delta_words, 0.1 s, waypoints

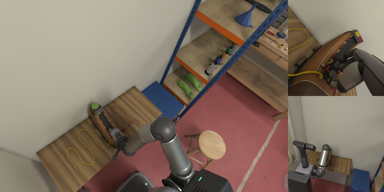R -34 944 283, -15 94 30, -61 -33 72, 5, tips 14 27 90, 15 52 92, 5 37 62, -9 33 56. Base. Camera 1043, 14 84 52, 99 -17 0

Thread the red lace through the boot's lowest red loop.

R left 15 down 8 near 8 tipaway 8 tipright 9 close 1t500500500i500499500m500500500r500500500 B500500500
